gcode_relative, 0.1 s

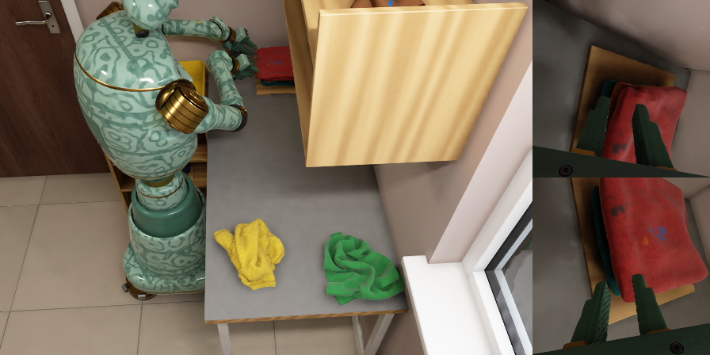R 511 159 887, 77 12 -63, 63 -36 69, 24. L 580 281 890, 71 -8 -69, 63 -37 69, 25. Base. Camera -293 -1199 2193, 34 52 -78, 84 -54 0

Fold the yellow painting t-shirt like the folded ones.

T1 G91 G1 X-3.3 Y0.3 Z2.1 A0.2 B0.3 C0.0 S24.1
T2 G91 G1 X-2.4 Y0.4 Z2.5 A0.2 B0.2 C0.0 S24.6
